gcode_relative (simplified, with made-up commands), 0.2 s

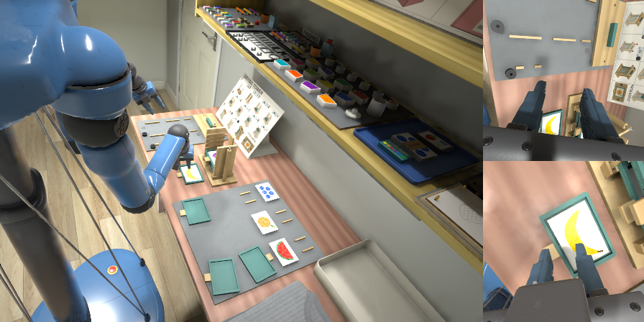R 439 136 66, 24 20 -95, 88 -46 12, 32. L 414 382 211, 54 0 -84, 82 -23 52, 46. Base. Camera -9 -741 954, 51 58 -64, 83 -54 17

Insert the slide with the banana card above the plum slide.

M100 (base) -2.1 2.1 -0.2
